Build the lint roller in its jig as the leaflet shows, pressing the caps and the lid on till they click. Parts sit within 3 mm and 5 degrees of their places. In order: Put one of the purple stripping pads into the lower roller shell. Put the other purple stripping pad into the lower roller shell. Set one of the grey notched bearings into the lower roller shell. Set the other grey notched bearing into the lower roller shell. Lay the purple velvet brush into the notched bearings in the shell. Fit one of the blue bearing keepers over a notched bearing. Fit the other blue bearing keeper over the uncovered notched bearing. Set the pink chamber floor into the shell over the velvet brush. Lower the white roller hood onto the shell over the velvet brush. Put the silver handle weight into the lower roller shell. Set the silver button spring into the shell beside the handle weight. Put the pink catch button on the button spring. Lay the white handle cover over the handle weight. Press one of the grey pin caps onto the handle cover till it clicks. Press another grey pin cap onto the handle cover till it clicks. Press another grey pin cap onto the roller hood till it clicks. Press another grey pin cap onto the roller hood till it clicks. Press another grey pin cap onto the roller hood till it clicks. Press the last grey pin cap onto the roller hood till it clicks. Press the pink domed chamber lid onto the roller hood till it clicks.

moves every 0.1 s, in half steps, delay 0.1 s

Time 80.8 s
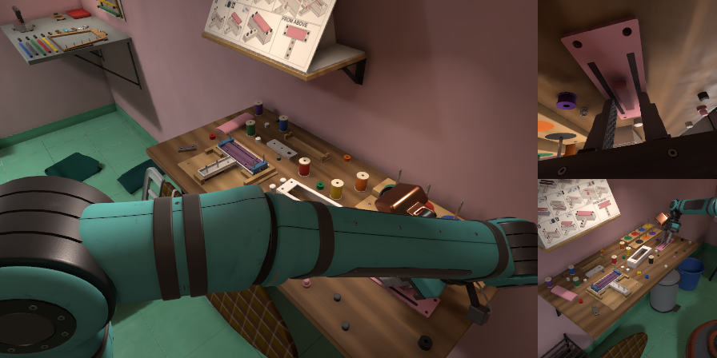C539 R557643356459581542429500429028

R498498500500500500480
hold
hold
hold
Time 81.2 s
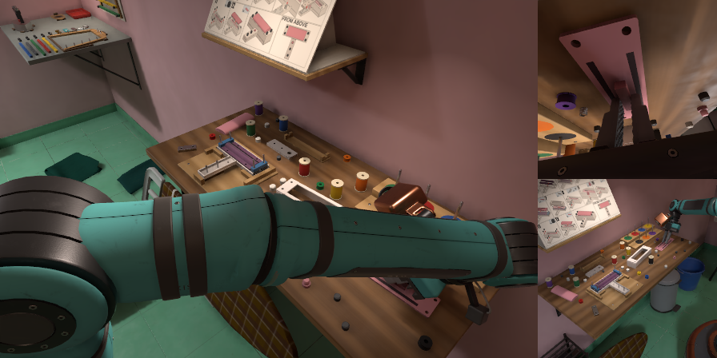C539 R557644356459581542429500429011

R496496500
R494486504500500500496
R490472507498500500504
R479450523
R464432540498502498500
R445418561
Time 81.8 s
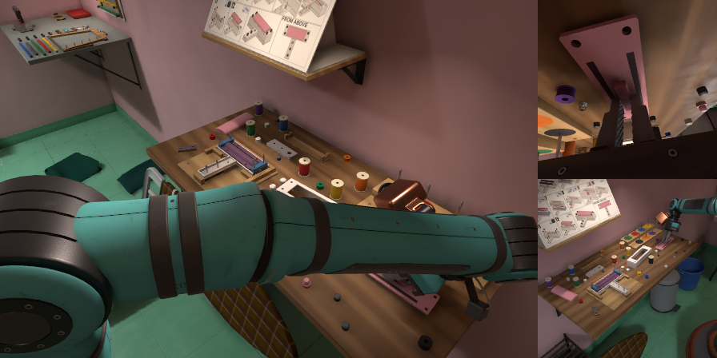C539 R556641357458581541429500429011

R430412577
R419418590502502500500
R411430600502504500500
R405454605
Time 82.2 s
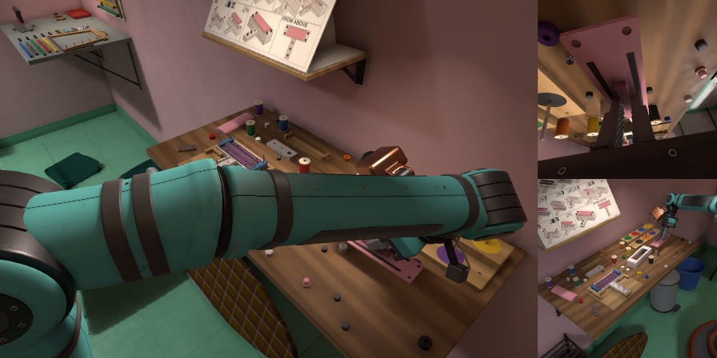C539 R548629367460582541429500430011

R398476609502504500500
R396498611502504502500
R396510613502504502500
R396514615
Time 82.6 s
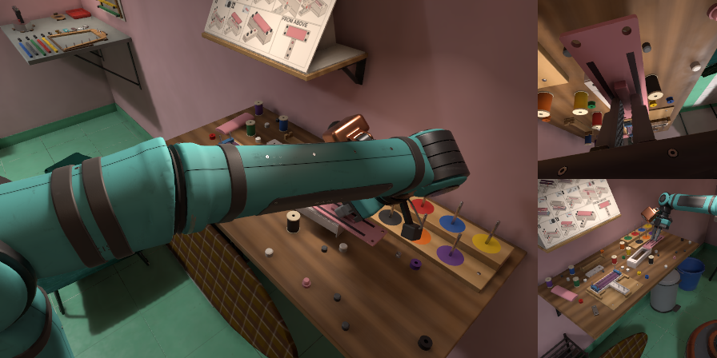C539 R533624383460582542427500431011

R398508617502504500500
R398498617502504500500
R398492615502504500500
R394488613502504500500
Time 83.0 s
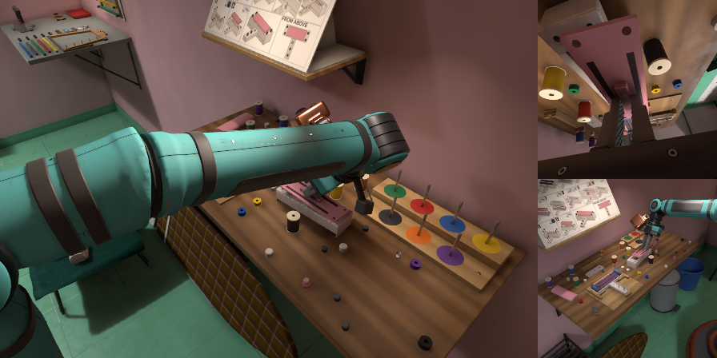C539 R518625401461581543426500433011

R392488611502504500500
R389490607502504500500
R387494605502504500500
R391498609502504500500
